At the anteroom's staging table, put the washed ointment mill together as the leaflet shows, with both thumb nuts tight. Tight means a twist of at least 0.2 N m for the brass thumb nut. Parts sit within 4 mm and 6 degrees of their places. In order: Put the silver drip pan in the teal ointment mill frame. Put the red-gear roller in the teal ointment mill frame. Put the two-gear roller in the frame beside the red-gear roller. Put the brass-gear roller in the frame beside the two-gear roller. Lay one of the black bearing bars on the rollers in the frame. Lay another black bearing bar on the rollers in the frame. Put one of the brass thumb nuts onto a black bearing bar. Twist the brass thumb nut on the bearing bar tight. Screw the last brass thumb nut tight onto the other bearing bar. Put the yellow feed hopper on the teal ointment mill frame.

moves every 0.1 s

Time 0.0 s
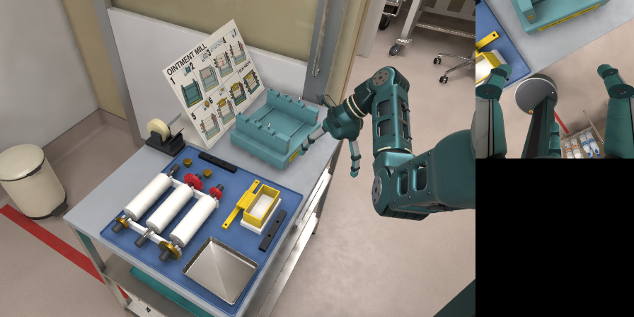C546 R568662417500599513600500502148t500416653i573542653m427542653e577619346

hold
R492502494502498500500t500506500i495497500m505497500
R480505486505495500500t500512500i490494500m510494500
R469508477507492501500t500511500i490494500m510494500
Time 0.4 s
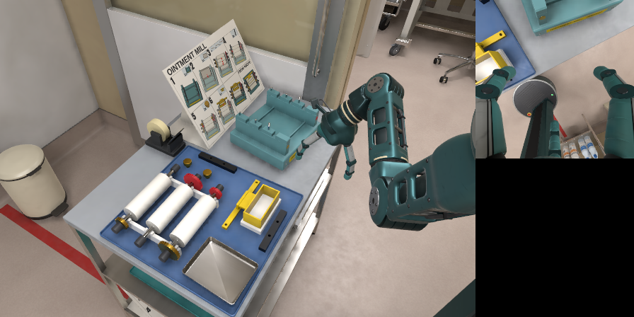C546 R563664413499598518600500507134t500425653i565538653m435538653e575622342

R462509471509489501500t500509500i491495500m509495500
R459510467509487501500t500506500i491495500m509495500
R460511466507487502500t500505500i497498500m503498500
R461511465506487502500t500505500i497498500m503498500
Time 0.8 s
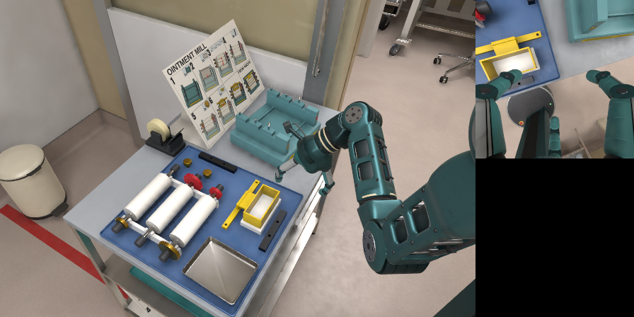C546 R545668399493595529597500526116t500433653i557533653m443533653e570628325

R462512466505486502500t500499500i495497500m505497500
R462512465503485502500t500511501i479488499m521488499
R462513464501484501500t500501500i499499500m501499500
R463513465499484500500t500508500i494497500m506497500
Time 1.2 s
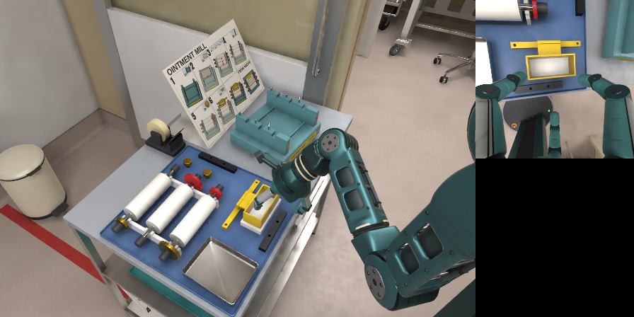C546 R528674383485594530588499547098t500438653i547527653m453527653e569630312

R463513465497484499500t500497499i510506500m490506500
R463514466494484497500
R464514468493484496500
R465512470492484495500
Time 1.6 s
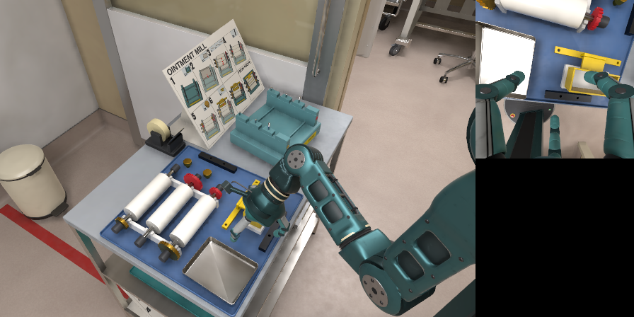C546 R511680368484597519574499567110t500437653i554531653m446531653e566630311

R466512471491485493500
R468511474491487491500
R469510475491488491500
R475508480493490492500
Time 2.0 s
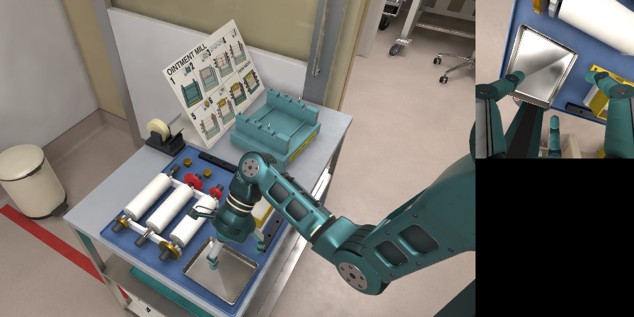C546 R498685356495600504559500581110t500437653i555532653m445532653e557628319

R483505486495492494500
R490502491497495496500
R496501496
R499500499499500500500
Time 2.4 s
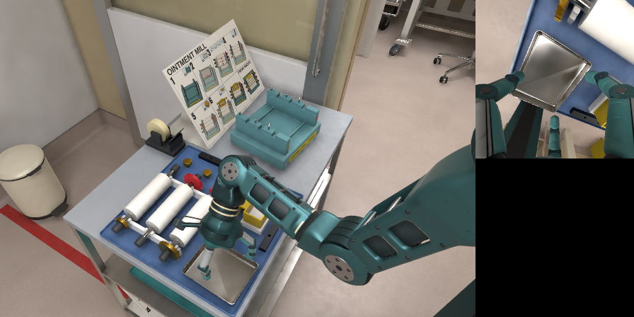C546 R494686353500600501554499584110t500437653i555532653m445532653e551627322

hold
hold
R500502500
R500509500
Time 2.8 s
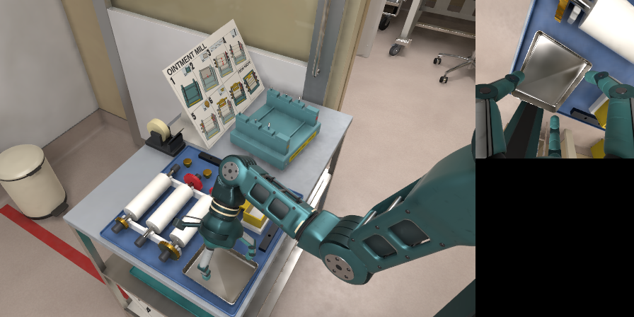C546 R494687353500600500554500584110t500437653i555532653m445532653e551627322

R501517500
R501520500
R500520500t500498500i502501500m498501500
R500517500t500492500i507504500m493504500
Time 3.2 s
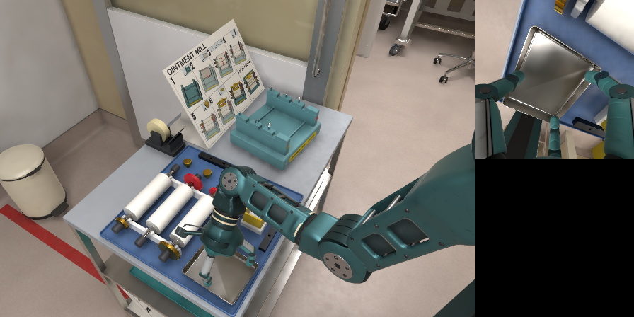C546 R494695353500600500554500584112t500436653i556532653m444532653e551626322

R500514499t500488500i511506500m489506500
R500508499t500488500
Rt500485499i509505499m492505499
Rt500482497i509505498m491505498
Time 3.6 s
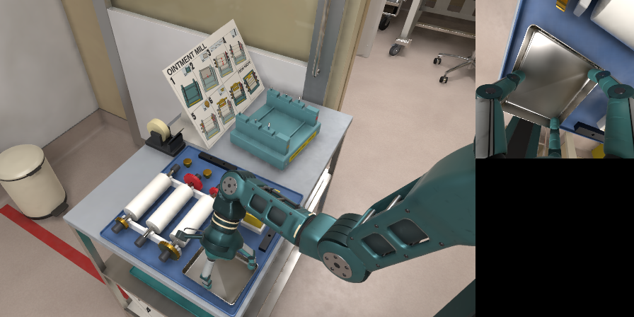C546 R494698352500600500554500584118t500437655i560535654m440535654e550626323

R501503501t500480495i510506497m490506497
Rt500477494i511506497m489506497
R501503501500500500500t500475493i512507496m488507496
Rt500472492i513508496m487507496
R501501501t500471491i514508495m486508495
R501489501t500469491i515509495m485509495
R500477500t500468490i517510494m484509494
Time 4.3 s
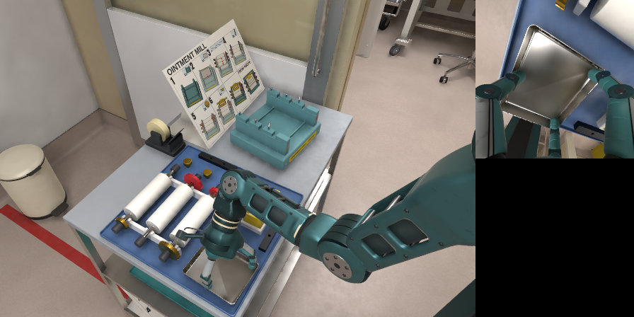C546 R494696352500600500554500584118t500437654i560535654m440535654e551626322

R499474500t500467489i518510493m483510494
R501479499t500465488i519511493m482510493
R501487500t500464488i519511492m481511493
R500495500t500463488i520511492m480511492
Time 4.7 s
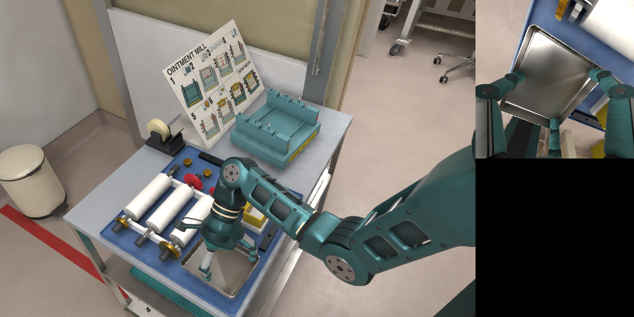C546 R495687352500600500554500584119t500437654i561535654m440535654e552627322

Ri521512492m479512492
Rt500462487i520512492m479512492
Rt500461486i521512491m478513491
Rt500460486i522512491m477513490
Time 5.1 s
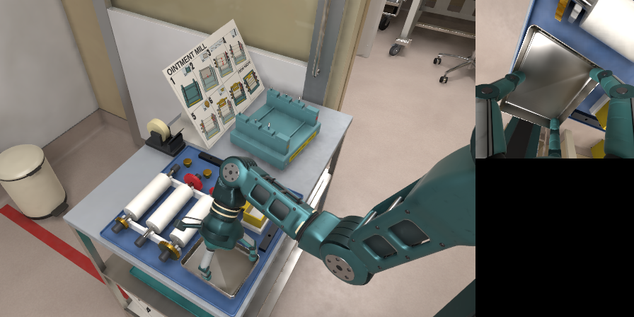C546 R494687353500600500554500584120t500438653i562536653m439535654e552627322

Rm476514490
Ri523513490m476514489
Rm475514489
Ri524514489m475515488
Rm474515488
Ri525514489
Ri525515488m475515488
hold
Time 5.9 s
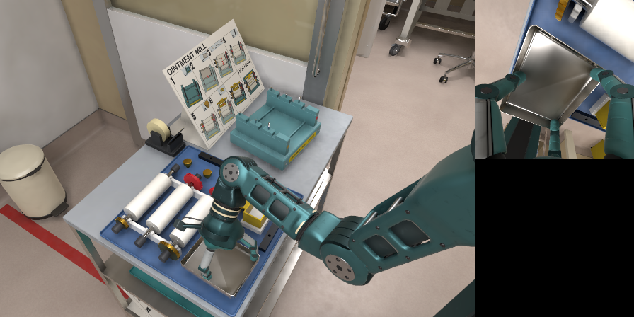C546 R494687352500600500554500584123t500439653i563536653m435537653e551627322

Ri526515488m474515488
Rm474515487
Ri527515487
hold
Ri528516487
hold
Ri528516486
Ri529517486m474515487
Ri529517485
hold
Ri530517485
Ri530518484
Ri531518484
hold
Ri532518483
hold
Ri532519482m473515486
Ri533519482
hold
Ri533519481
Ri534520481
hold
Ri535520481m473516486
Ri535520480
hold
Ri536521480
Ri536521479
hold
Ri537521478
Rm472516486
Ri537522477m472516485
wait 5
Rm471517485
hold
hold
Rm471517484
hold
hold
hold
hold
Rm471517483
hold
R496493501502502503500
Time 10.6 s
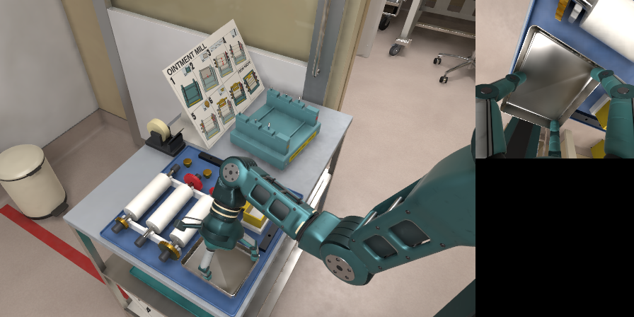C546 R494687353499600500555500584123t500439653i563537653m435538652e551627322

R490484501504505508500
R486475501506507511500m470517484
R483469501506509513500
R479464501505511514500
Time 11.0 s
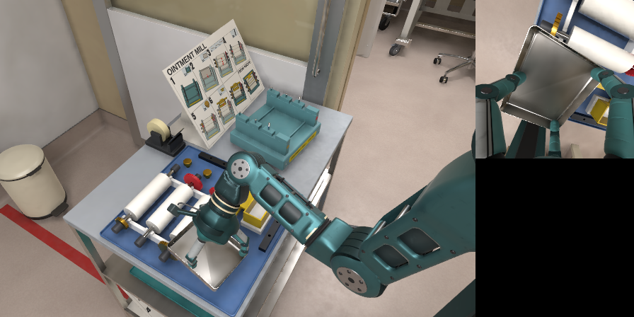C546 R487675354483598510564504577123t500439653i563537653m435538652e555628317

R476461501504512513500
R475461502502512511500
R476463502499511508500
R480470501498508505500
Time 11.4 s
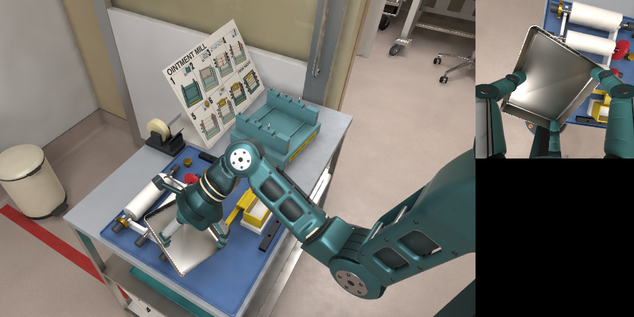C546 R476659354471594516575513565123t500439653i563537653m435538652e555628317

R486479500499505503500m469518484
R493487500499503502500
R498494500m469518483
R500498500
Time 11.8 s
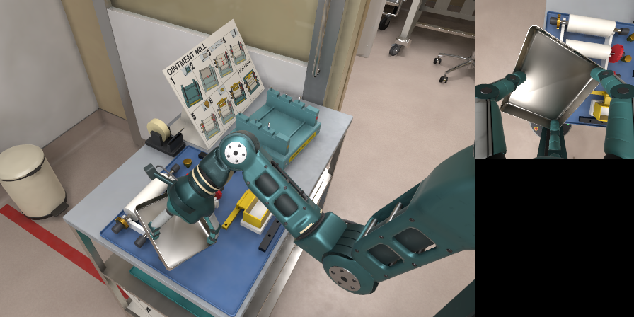C546 R473654354470594515578515561123t500439653i563537653m435538653e552628318

R500499500
hold
Rm469518482
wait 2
Rm469518481
B500500498
B500500490
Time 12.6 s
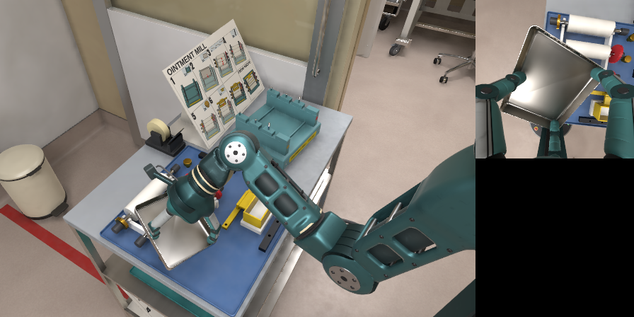C546 R473654355470594516578515561123t500439653i563537653m435538652e552627318

B500500476
R501499501500501500500m468518482 B500500461
B500500448
R501499501 B500500439
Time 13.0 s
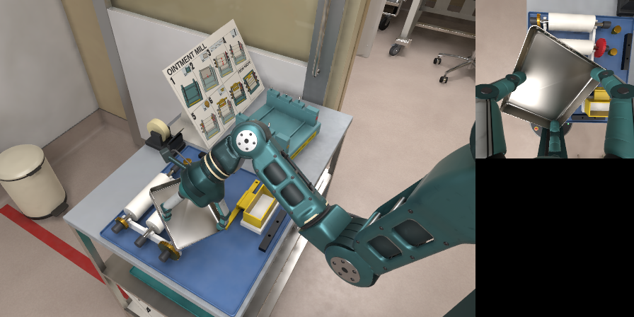C546 R480654367472594519584515552123t500439653i563537653m435538652e554628322

B500500433
B500500430
R501499500 B500500429
B500500434
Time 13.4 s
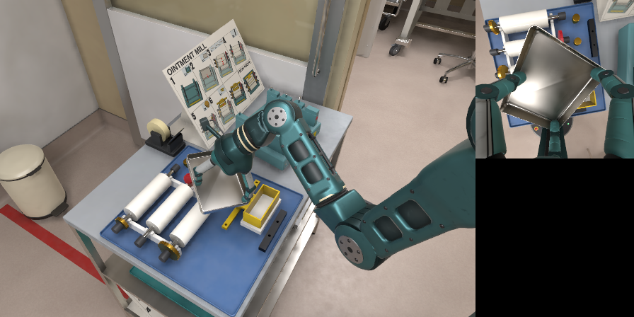C546 R497654389476594524593515533123t500439653i563537653m435538652e560628329

Rm468518483 B500500440
B500500451
R499499499 B500500463
B500500478
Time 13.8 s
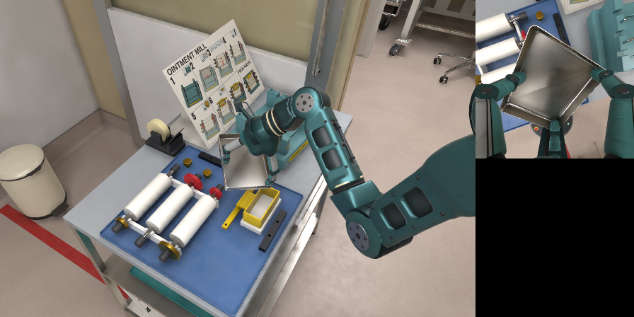C546 R512654402480594528597515518123t500439653i563537653m435538653e565628333

B501500490
R499499499 B504500489
B509500476
B515499459
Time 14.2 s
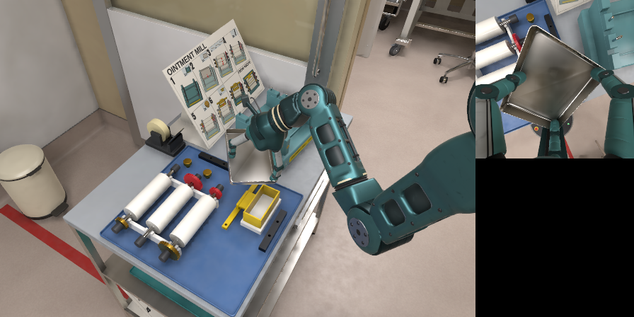C546 R516654407482594529598515513123t500439653i563537653m435538653e566628336

R500501502 B519499445
B522499437
R501500502 B524499433
B524499434
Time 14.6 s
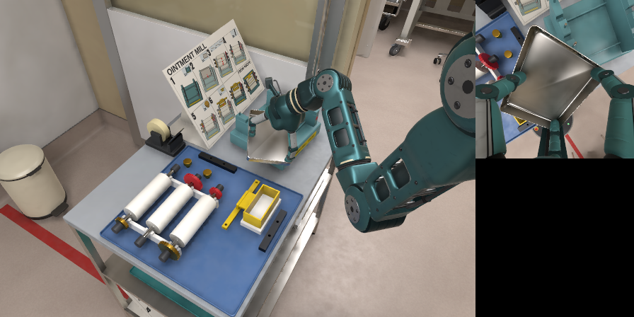C546 R531655426488594532599515495123t500439653i563537653m435538653e567628347

B522499439
B518499450
B513499464
R500498498 B507500481
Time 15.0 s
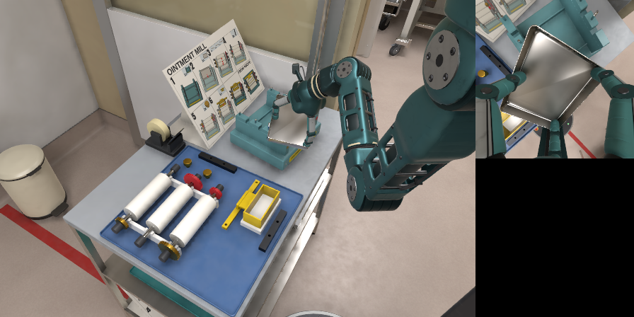C546 R547655440493594533597515480123t500439653i563537653m435538653e570627356

R499498497
hold
hold
hold
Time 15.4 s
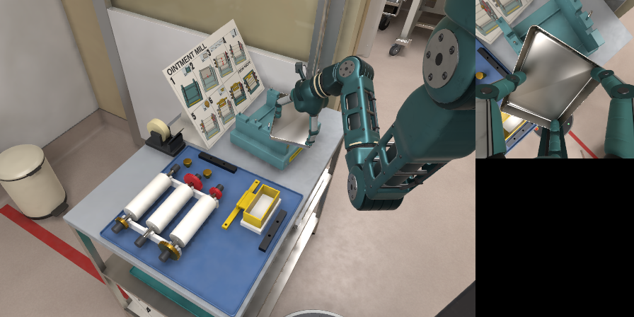C546 R547654440493594533597515479123t500439653i563537653m435538653e570628356

hold
hold
hold
hold
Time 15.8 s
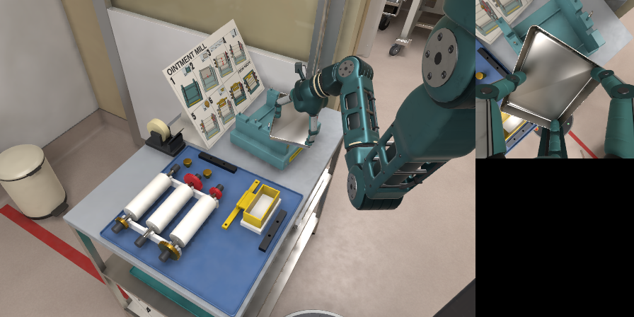C546 R547655441493594533597515479123t500439653i563537653m435538653e570628356

R500499499
hold
hold
hold
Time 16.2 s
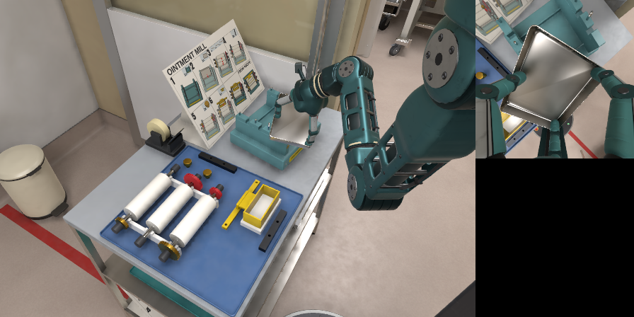C546 R547654440493594533597515479123t500439653i563537653m435538653e570628356

hold
hold
hold
hold
hold
hold
hold
Rm468519482
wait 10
Rm467519481
hold
hold
hold
hold
hold
hold
hold
hold
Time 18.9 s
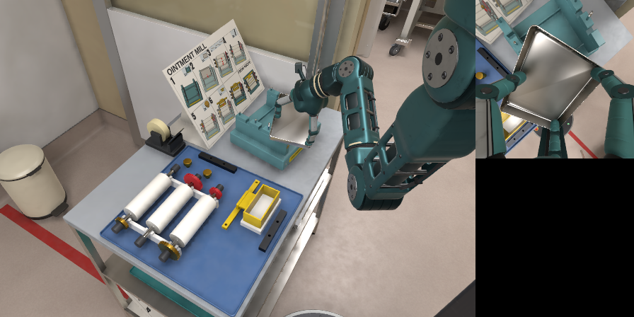C546 R547655441493594533597515479123t500439653i563537653m435538653e570628356

R496500514498505502500
R493500528496511503500
R491500536494514503500
R490500538491514503500
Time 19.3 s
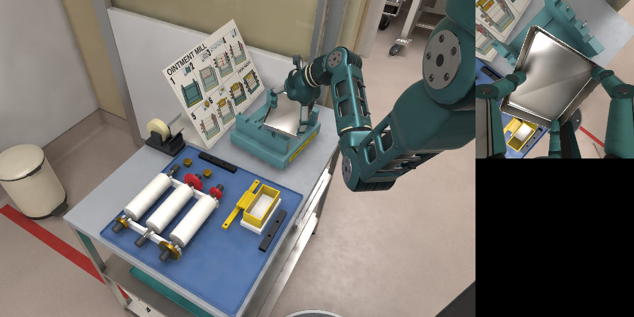C546 R544655453494596527591516462123t500439653i563537653m435538653e568624366

R490500537489514502500
R490499534488514500500
R491499531488512499500
R492499528489511499500
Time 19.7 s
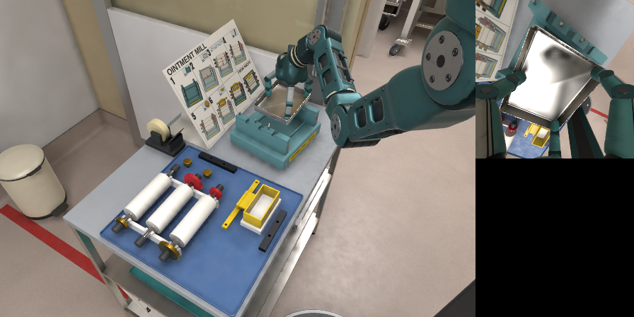C546 R540656467498600508582507443123t500439653i563537653m435538653e564613385

R495498521491508499500
R497498513494505499500
R498498506497503499500
hold
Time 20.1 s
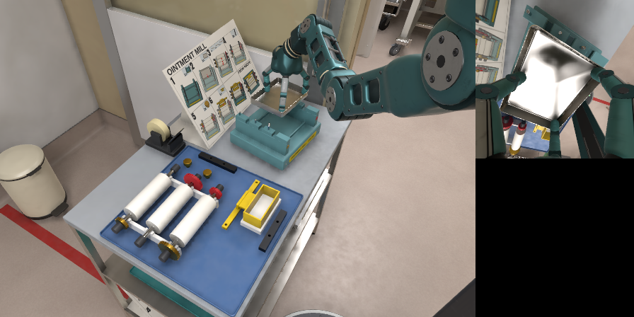C546 R539656472500600500577500437123t500439653i563537653m435538653e562603395

hold
hold
hold
hold
hold
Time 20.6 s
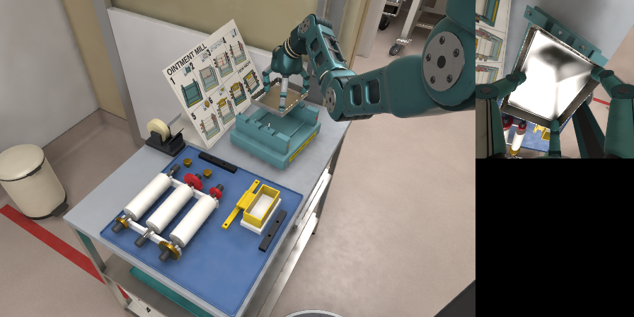C546 R539656472500600500577500437123t500439653i563537653m435538653e562603395

R500499500
R500500500
R500504500e500504501
R500512500m466519480e500513501
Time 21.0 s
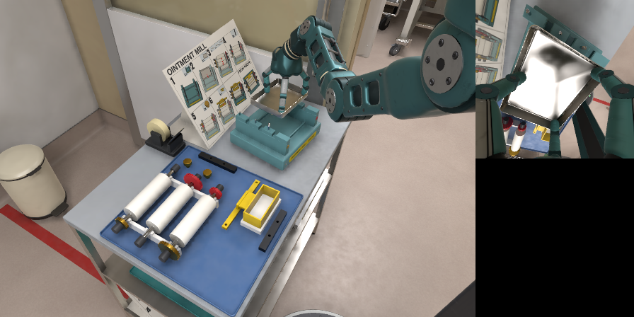C546 R539657472500600500577500437123t500439653i563537653m435538653e562604395

R500519500e500519500
R500520500e500520500
R500517500e500519500
R500510500e500513501
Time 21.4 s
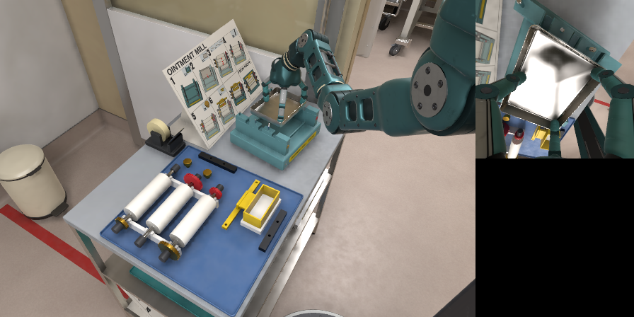C546 R539666472500600500577500437123t500439653i563537653m435538653e562612395

hold
hold
R500499499
hold
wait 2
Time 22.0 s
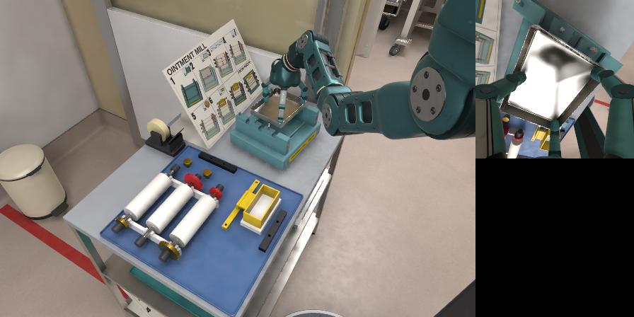C546 R539666472500600500577500437123t500439653i563537653m435538653e561613395

hold
hold
hold
hold
hold
hold
hold
hold
hold
hold
hold
hold
hold
Rm466520480
hold
hold
hold
hold
hold
hold
hold
hold
hold
hold
Rm465520479
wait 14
R500501500
R500504501501500499500
R500507501
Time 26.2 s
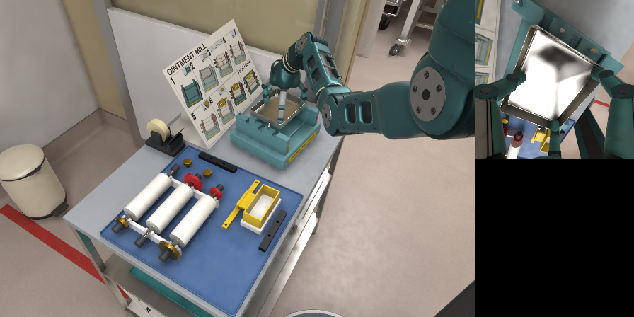C546 R539668472501600501577500437123t500439653i563537653m435538653e561613395

R500510499
R500516499
R501521500
R501524500
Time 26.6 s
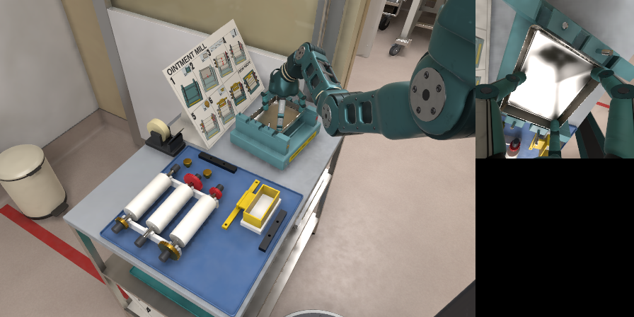C546 R539676472501600501577500437123t500439653i563537653m435538653e561614395

R500524500
R500521500
R500514500t500480496i518510492m483510492
R500508500t500500499i499499499m502499499
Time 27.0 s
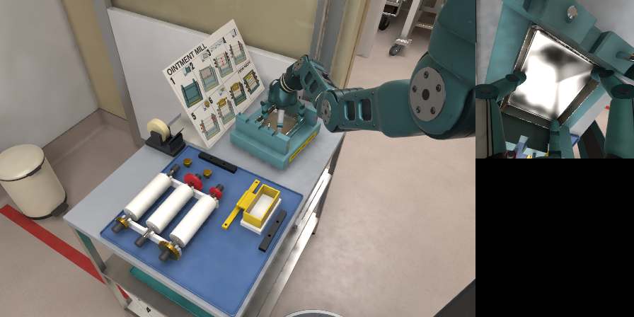C546 R539684472501600501577500437123t500440653i563537653m435538652e561612396

R500503500t500506500i492495500m509495500
Ri490494500m511494500
R500496499t500504500i489493500m512493500
R500486499i489494500m511494500
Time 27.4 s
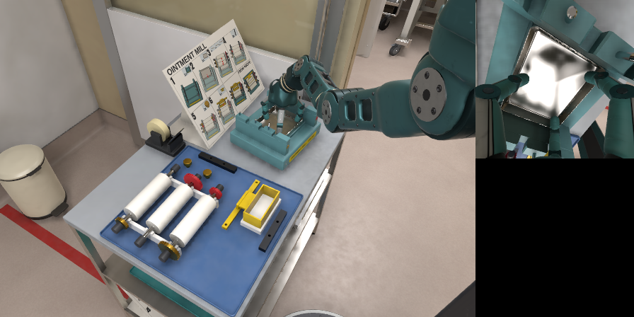C546 R539683472501600501577500437102t500445652i553530652m447531652e561612396

R500475500i495497500m505497500
R500468500t500502500i495497500m505497500
R500466499t500499501i491495500m509495500
R500473499t500515499i473485495m527484496
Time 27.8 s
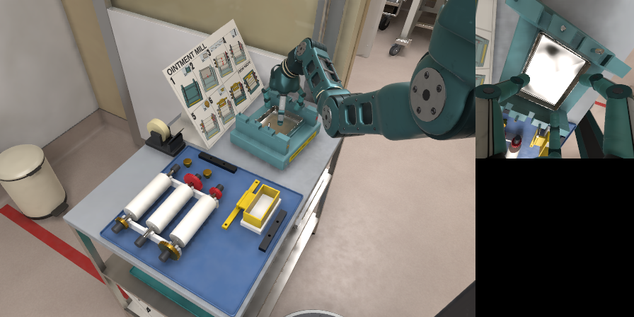C546 R539669472501600502577501437088t500445653i544525652m455526652e561614395

R500482500499500500500t500499500i500500501m501500500
R500490500t500499500i507504501
Rt500494500
R500500500
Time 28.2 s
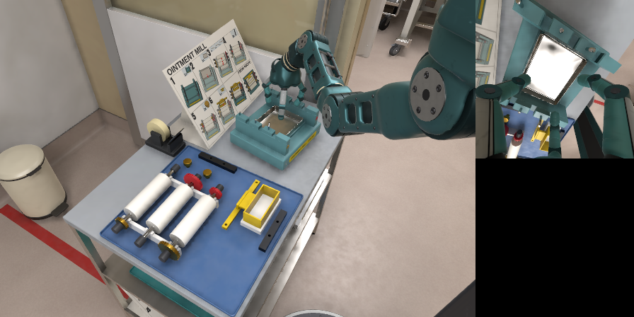C546 R539666472501600501577500437088t500447653i545526653m455526652e561614395

hold
hold
R504495500506502501500
R509489498511504502500
R514484494513505502500
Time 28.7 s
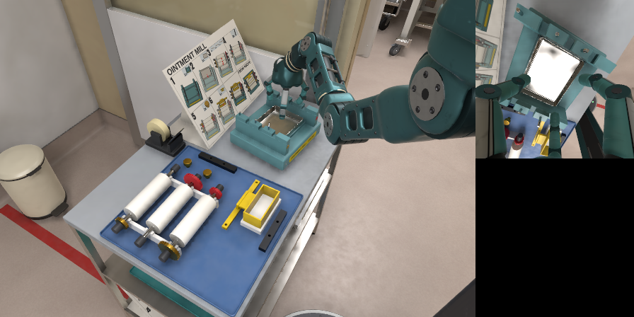C546 R541664472499600509575506435090t500447652i546526653m454527652e563618390

R519481492514507502500
R526481491513510503500
R532484490511513503500
R538491489507515503500
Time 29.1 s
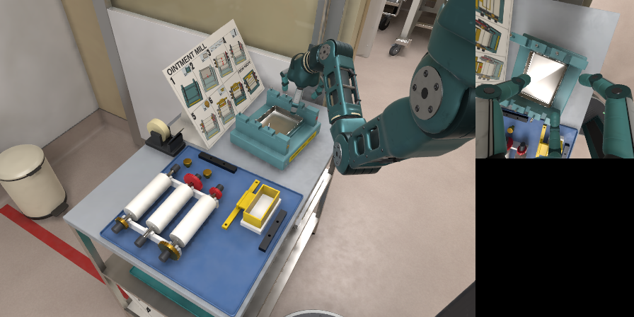C546 R552655469498596529564523427090t500447652i546526653m454527652e568628378

R540498489503516503500
R538501489502515503500
R534501489501514503500
R526500492501511503500
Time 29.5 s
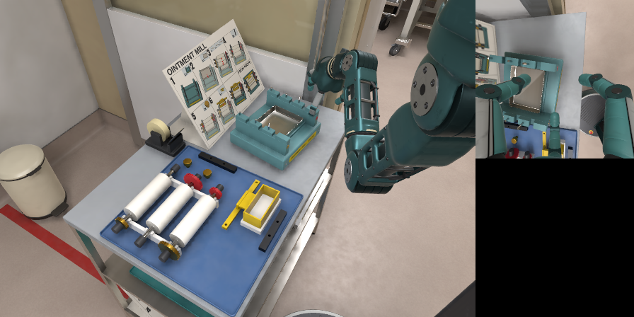C546 R568655464500594533545529416090t500447652i546526653m454527652e572633370

R517498495502507502500
R509499497501504500500
R503499499
hold
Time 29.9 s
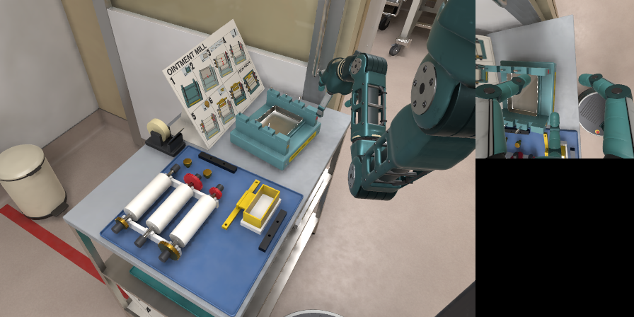C546 R573654462501594534538531413090t500447652i546526653m454527652e574634368

R500500500500500500500
hold
R500500500
B500500501
B497500509
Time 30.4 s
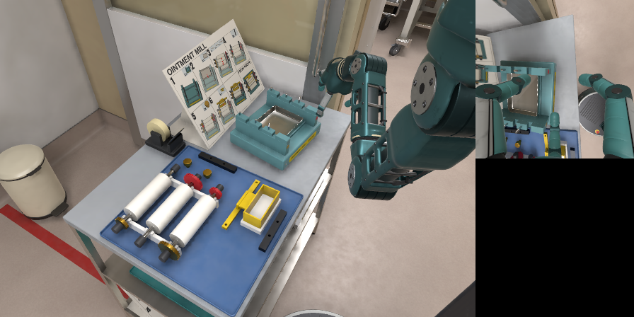C546 R573654462501594534538531413090t500447652i546526653m454527652e574634368

B493500523
R499499499 B488500540
B484499553
R499499498 B481499564
